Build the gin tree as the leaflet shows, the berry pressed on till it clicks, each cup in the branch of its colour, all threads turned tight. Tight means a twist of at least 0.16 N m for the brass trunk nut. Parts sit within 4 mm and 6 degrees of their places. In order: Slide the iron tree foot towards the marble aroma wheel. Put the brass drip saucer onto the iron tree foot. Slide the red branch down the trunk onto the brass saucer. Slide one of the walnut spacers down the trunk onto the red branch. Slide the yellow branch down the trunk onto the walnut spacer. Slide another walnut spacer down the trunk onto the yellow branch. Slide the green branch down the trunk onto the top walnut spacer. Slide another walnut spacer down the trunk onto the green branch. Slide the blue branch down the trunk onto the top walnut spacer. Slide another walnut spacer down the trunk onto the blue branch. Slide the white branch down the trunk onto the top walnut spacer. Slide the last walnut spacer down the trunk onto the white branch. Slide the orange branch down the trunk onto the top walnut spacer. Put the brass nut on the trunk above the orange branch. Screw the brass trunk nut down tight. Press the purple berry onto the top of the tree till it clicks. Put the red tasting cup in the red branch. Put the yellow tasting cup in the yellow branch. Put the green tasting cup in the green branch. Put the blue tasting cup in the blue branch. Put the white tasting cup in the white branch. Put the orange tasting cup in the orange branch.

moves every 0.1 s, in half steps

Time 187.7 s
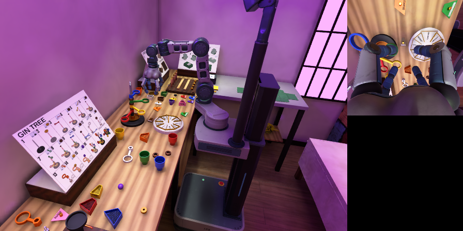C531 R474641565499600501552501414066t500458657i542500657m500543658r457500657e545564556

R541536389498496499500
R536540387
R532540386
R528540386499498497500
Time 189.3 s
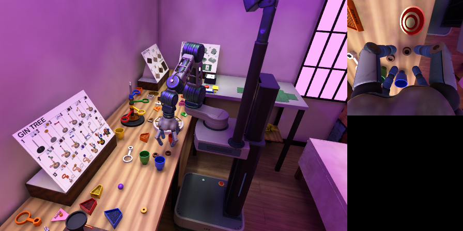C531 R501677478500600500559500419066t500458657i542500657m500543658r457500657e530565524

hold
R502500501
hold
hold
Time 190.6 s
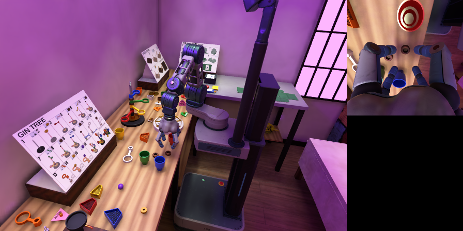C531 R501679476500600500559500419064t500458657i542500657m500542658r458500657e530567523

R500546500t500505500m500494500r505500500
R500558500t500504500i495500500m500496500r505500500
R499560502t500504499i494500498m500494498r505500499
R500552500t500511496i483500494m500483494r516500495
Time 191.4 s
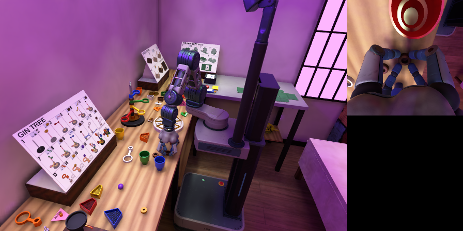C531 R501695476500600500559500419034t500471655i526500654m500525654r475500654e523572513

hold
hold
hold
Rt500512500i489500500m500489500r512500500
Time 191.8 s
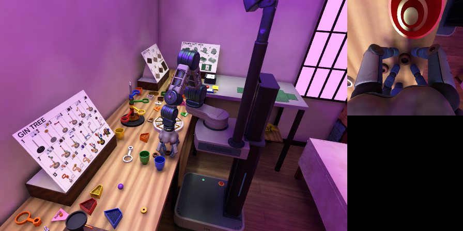C531 R501695476500600500559500419049t500466657i534500657m500534657r466500658e524572513

hold
Ri489500500m500489500
Rt500509496i486500494m500486494r514500494
Rt500516492i475500487m500475487r525500487
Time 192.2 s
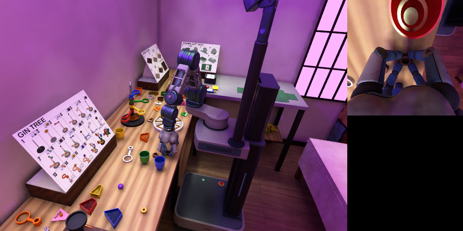C531 R501695476500600500559500419027t500477657i523500657m500524657r477500657e524572513

Rt500517491i474500485m500474485r526500485
R500494500i474500486m500474486r526500485
R499482502t500517491i472500484m500472484r528500484
R496462505t500518490i471500483m500471483r529500482
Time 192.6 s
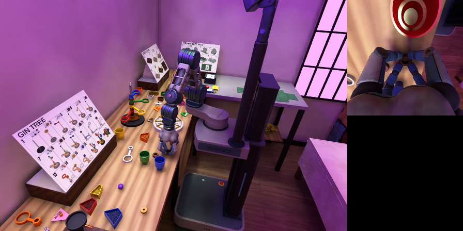C531 R501693477500600500559500419025t500478656i523500656m500523657r478500657e524571514

R485436509
R467424523t500519490i470500482m500470482r530500482
R442426541i469500481m500469481r531500481
R431428558t500519490i468500480m500468480r531500480
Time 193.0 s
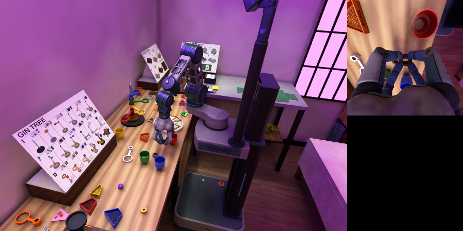C531 R492677483500600500559500419025t500479656i523500656m500523657r479500656e528567525

R433426568
R442424573
R445424577
R446424577
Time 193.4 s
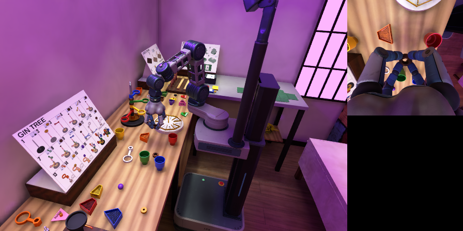C531 R482663496500600499559499419025t500479656i523500656m500523657r479500656e532565536

R448424578
R450422579
R452422580
R453422578
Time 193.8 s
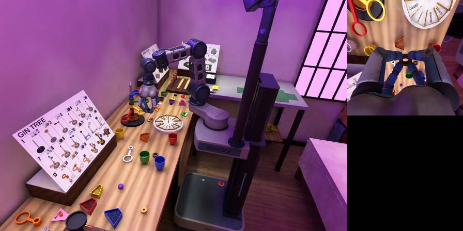C531 R470645515500600499559499419025t500479656i523500656m500523657r479500656e535564542

R452422580
R451424582
R449426581
R448430578
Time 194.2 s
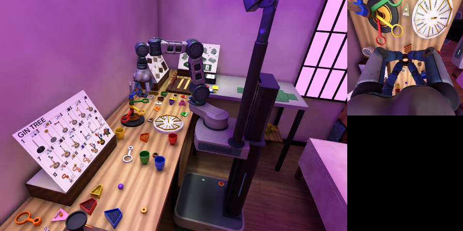C531 R461630530500600499559499419025t500479656i523500656m500523657r479500656e532565545

R449438576
R446444577e450508496
R442448582e435512495
R436456582
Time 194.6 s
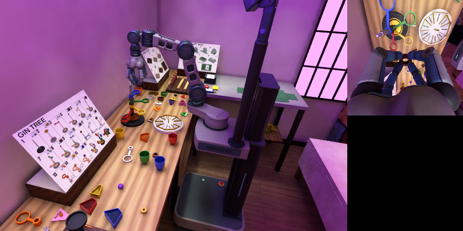C531 R449616548500600499559499419025t500479656i523500656m500523657r479500656e521567544

R432478586i468500479m500467479
R437496580
R449510555
R468514530
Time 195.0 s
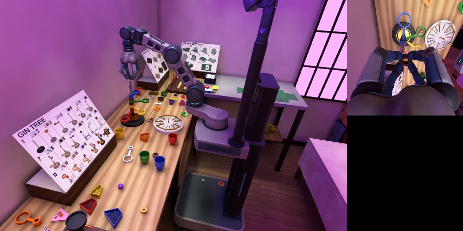C531 R437616562501600499559499419025t500479656i522500656m500523656r479500656e504575549

R486510514
hold
hold
hold
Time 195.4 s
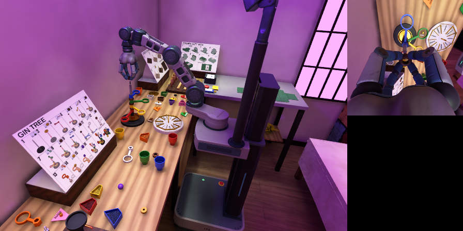C531 R436617563500600500559500419025t500479656i522500656m500523656r479500656e502576550

R499510502
R498524504
R497538501
R499546502
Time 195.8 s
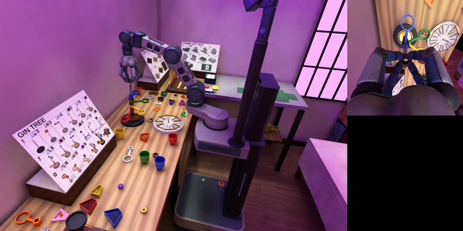C531 R436623563500600500559500419025t500479656i522500656m500523656r479500656e504575550

R500540500
R500532500
R500530500
R500536500
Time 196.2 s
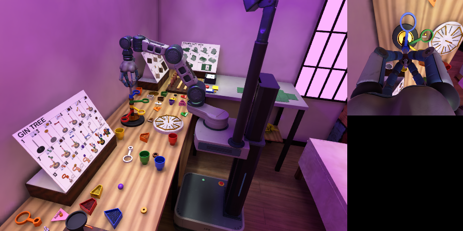C531 R436630563500600500559500419025t500479656i522500656m500523656r479500656e506575551

R500548500
R500558500i467500479m500466478r532500480
R500552500
R500540500
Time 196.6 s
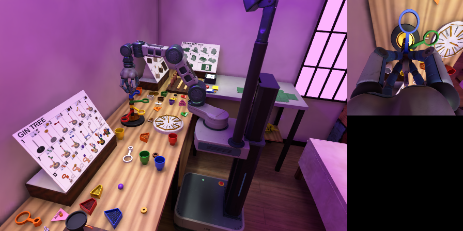C531 R435641564500600500559500419025t500479656i522500656m500523656r479500656e506575551

R500526500
R502518501
hold
R500502500
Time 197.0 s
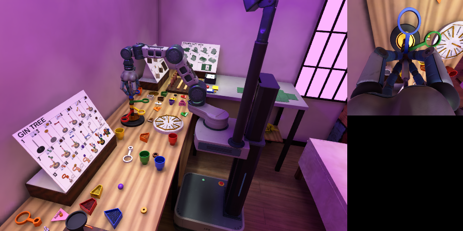C531 R436644564500600500559500419025t500479656i522500656m500523656r479500656e507575552

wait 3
Rt500514493i474500485m500474484r525500486
Rt500505498i491500496m500491496r509500496
Rt500499500i501500500m500501500r499500500
Rt500497500i503500500m500503500r497500500
Rt500495500i505500500m500505500r495500500
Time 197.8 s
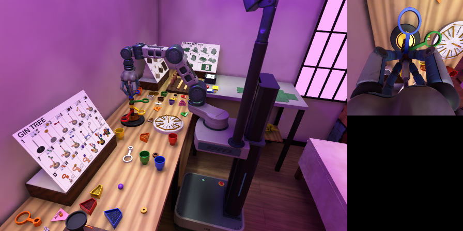C531 R436644564500600500559500419029t500477656i525500657m500525657r476500657e507575552

Rt500489500i510500500m500510500r489500500
Rt500490501
hold
R500498500i502500501m500502501r497500501
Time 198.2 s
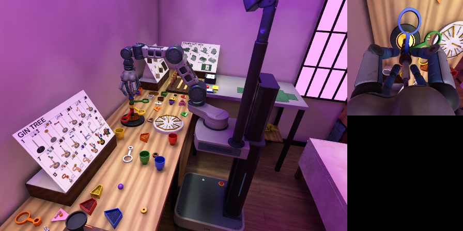C531 R436644564500600500559500419049t500466657i534500657m500534657r467500657e507575552

R500484500
R500468500
R500448500
R500434500
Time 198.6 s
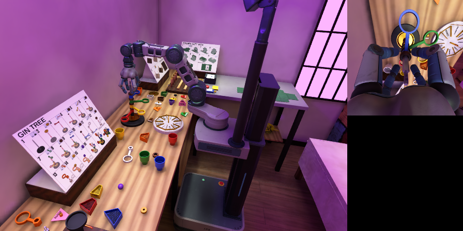C531 R436638564500600500559500419050t500466657i534500658m500534658r465500658e507575551

R500430500e492492482
R501428498e485488468
R499422487e481496468
R500422470500498500500
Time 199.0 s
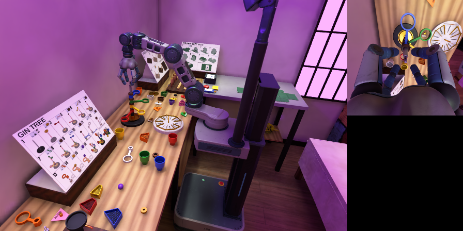C531 R435622562500600500559500419050t500466657i534500658m500534658r466500658e504573546

R506450444500496500500
R512488414501496498500
R518532399501496498500
R524562406500496500500
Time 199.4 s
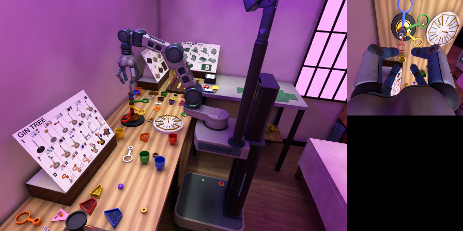C531 R437619546500600500561500421050t500466657i534500658m500534658r466500658e508570539

R528576416e545476460
R527580418500498500500
R523584412500496500500
R523584419500496500500
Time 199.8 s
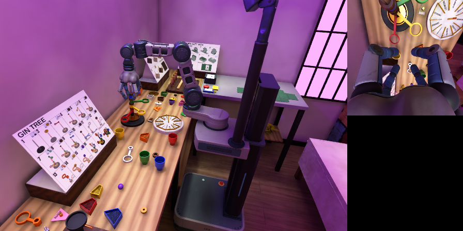C531 R443636528500600500563500422050t500466657i534500658m500534658r466500658e515566531

R522582420
R520582415498496499500
R514582413
R510580413500496500500
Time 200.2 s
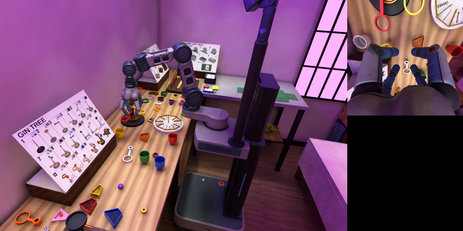C531 R447654511500600500565500424050t500466657i534500658m500534658r466500658e514566525

R506578412499496502500
R503576408499494502500
R497572412
R495564418500496500500
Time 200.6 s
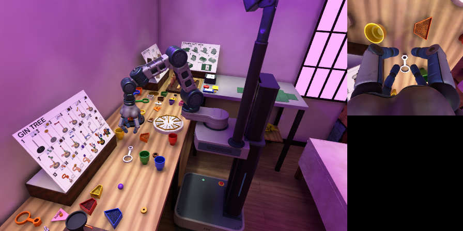C531 R447670492500600500567500426050t500466657i534500658m500534658r466500658e506570514

R493546439
R495528461499498502500
R496514483
hold
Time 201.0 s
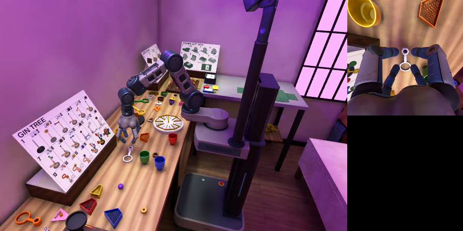C531 R446677482500600501568500427050t500466657i534500658m500534658r466500658e501573507

R500500500
hold
hold
R500510500t500501500i496500499m500496499r504500499
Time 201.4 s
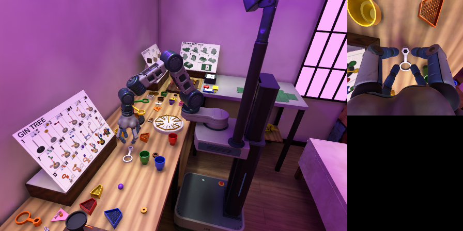C531 R446677482500600500568500427050t500466657i534500658m500534658r466500658e501573508

R502526501t500506498i489500496m500488496r511500496
R502546501t500502500i495500499m500495499r505500499
R500560500t500506498i489500496m500489496r511500496
R501560498t500498502i505500502m500506502r495500502
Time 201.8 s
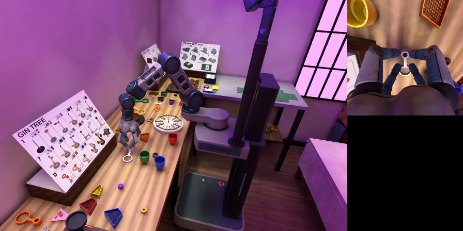C531 R447684482500600500568500427039t500469656i527500656m500527656r472500656e497576506

R501552498i506500502m500506502
R502536501
R502522501t500499500
hold
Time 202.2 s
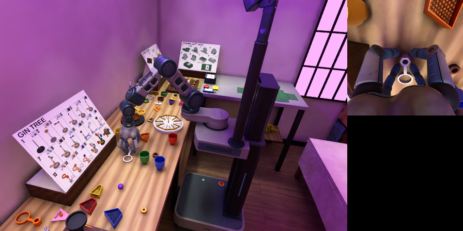C531 R447695482500600500568500427045t500468658i532500657m500532657r468500657e494579504

R500502500
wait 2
Rt500512500i488500500m500488500r512500500
hold
Rt500512500i488500500m500487500r512500500
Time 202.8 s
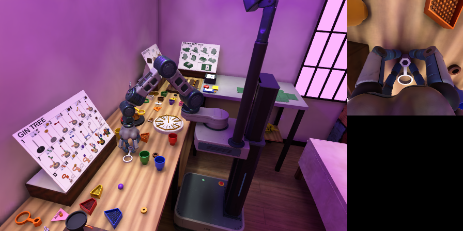C531 R447695482500600500568500427035t500473658i528500658m500528658r472500658e493579504

Rt500503499i494500498m500494498r506500498
Rt500510495i484500492m500483492r516500492
Rt500518489i472500482m500471482r528500482
R500492500t500523487i467500478m500466477r534500478
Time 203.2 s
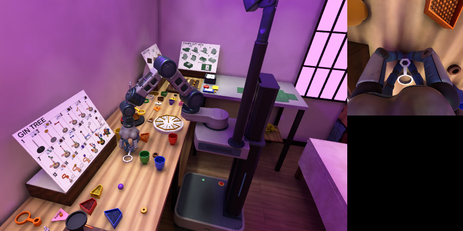C531 R447695482500600500568500427021t500480656i520500657m500520657r480500657e493579504

R500480500r533500478
R502456505498504499500t500521488
R503428514498512499500
R508408534500528500500
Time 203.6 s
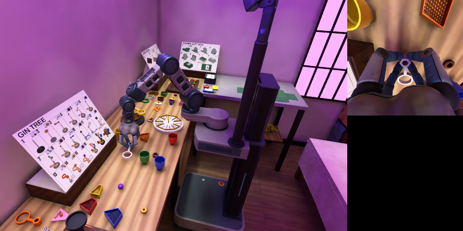C531 R447686483500600499565500424020t500481656i519500656m500520657r481500656e498575507

R512400555500550500500
R510398571501566498500
R505400578501572498500
R495400576501574498500
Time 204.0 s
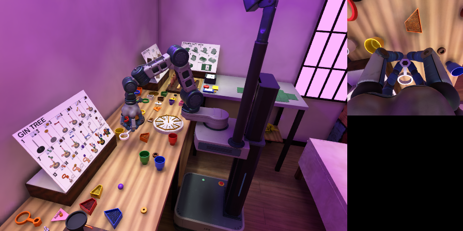C531 R449667494499600500534500406020t500481656i519500656m500520657r481500656e511567517

R487398573501576498500
R481396572501576498500
R476398573501576498500
R474400574501576498500
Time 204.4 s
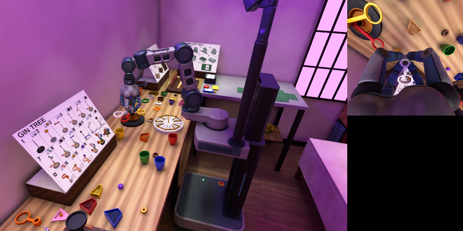C531 R445643511499600500474500403020t500481656i519500656m500520657r481500656e516565522

R472402577500576500500
R474410584500578500500
R474422593500580500500
R476436605500580500500
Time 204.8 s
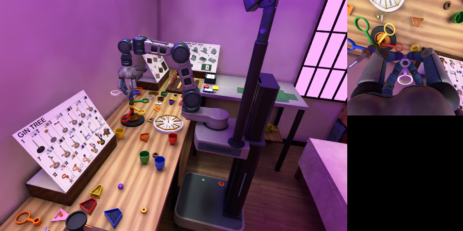C531 R441626526499600500431500427020t500481656i519500656m500520657r481500656e512566526

R479452615500580500500
R485470619501576498500
R487484620501568498500
R490494602500556500500
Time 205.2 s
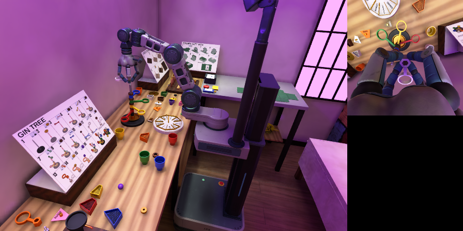C531 R437616553500600500402500480020t500481656i519500656m500520657r481500656e504571535

R494500571500538500500
R498502540502522501500
R499500517
hold
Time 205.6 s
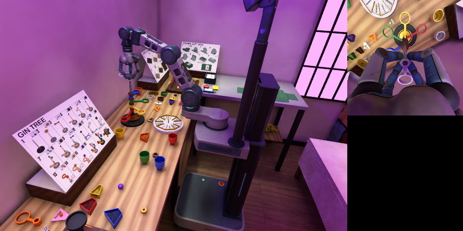C531 R436616563500600500400500500020t500481656i519500656m500520657r481500656e501573540

hold
hold
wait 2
R499500497
hold
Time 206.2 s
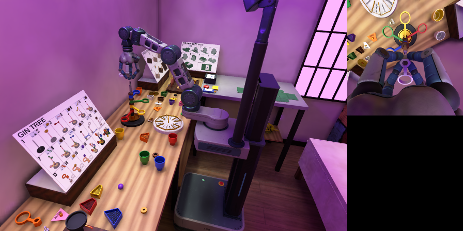C531 R436616563500600500400500500020t500481656i519500656m500520657r481500656e501573540

hold
hold
R503510499
R503522499
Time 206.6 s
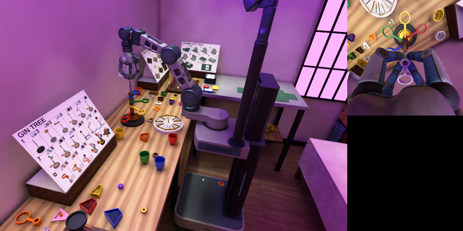C531 R436617563500600500400500500020t500481656i519500656m500520657r481500656e501573540

R500534500m500466477
R500542500
R500538500
R500530500
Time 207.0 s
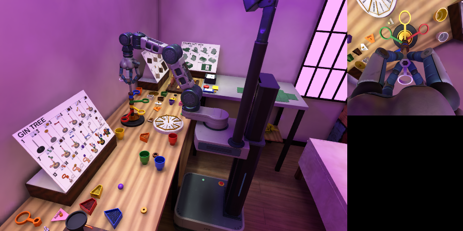C531 R436624563500600500400500499020t500481656i519500656m500519657r481500656e503572539

R497524501e493502484
R500518500e484508472
R502510496e486508481
Re493504495
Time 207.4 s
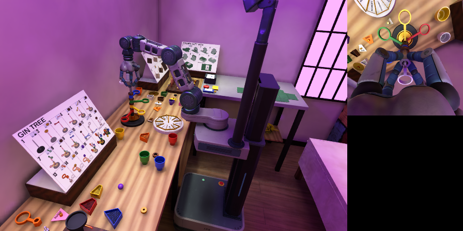C531 R436629563500600500400500500020t500481656i519500656m500519657r481500656e502573536

hold
hold
hold
R498510499e492508488
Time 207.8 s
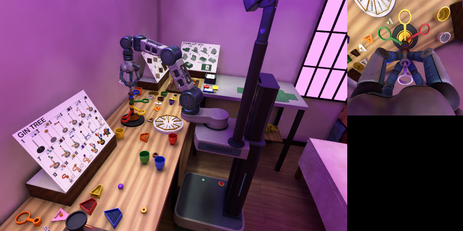C531 R436629563500600500400500500020t500481656i519500656m500519657r481500656e501573536

R498522499e485518479
R501536498e481536473
R501544498e483544473
R501538498
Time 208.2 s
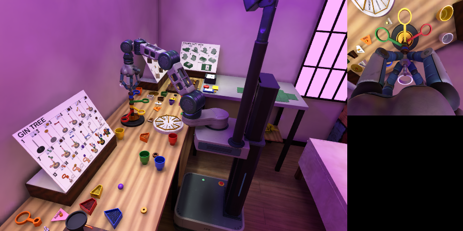C531 R436636563500600500400500500020t500481656i519500656m500519657r481500656e498580531

R501524498
R501516498
R501512498
R501508498
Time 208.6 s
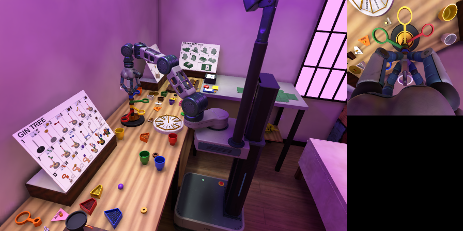C531 R436640563500600500400500500020t500481656i519500656m500519657r481500656e497584529

hold
hold
Rt500515492i475499486m500473484r526499485
Rt500505498i491500496m500490496r509500496
Rt500499500i501500500m500501500r499500500
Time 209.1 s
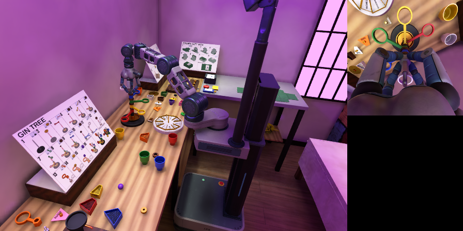C531 R436640563500600501400500500021t500480656i520500657m500520657r480500657e497585529

Rt500497500i503500500m500503500r497500500
Rt500495500i505500500m500505500r495500500
Rt500486500i514500500m500514499r487500499
Rt500488501i512500501m500513500r486500500
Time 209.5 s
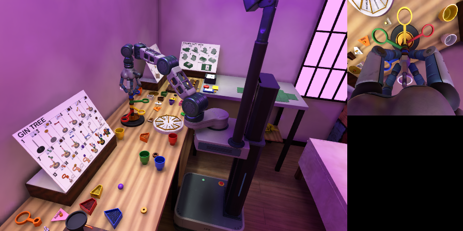C531 R436641563500600500400500499040t500470656i528500657m500529657r471500657e497585529

Rm500509500r491500500
Rr497500501
hold
R499496502i501500500
R499482502
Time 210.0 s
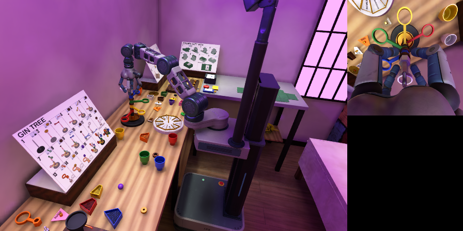C531 R436640563500600500400500500050t500466657i534500657m500535657r465500658e497585529

R500468500
R500462500
R500462500
R500464500
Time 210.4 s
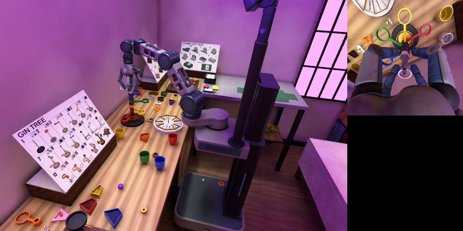C531 R436634563500600501400500499050t500466657i534500657m500535657r465500658e498578531

R500466500e523462533
R499468502e527468539
R505470504499500502500e530478536
R509470499500498504500e525486523
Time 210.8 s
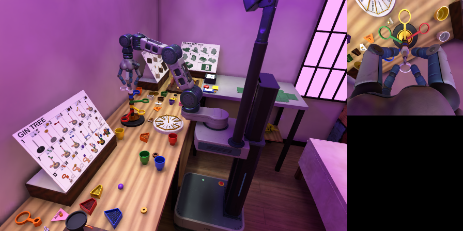C531 R436626563500600500400500500050t500466657i534500657m500535657r465500658e503572539

R506468496500496504500
R504466495500496504500
R503470497501494507500
R508476501502492512500
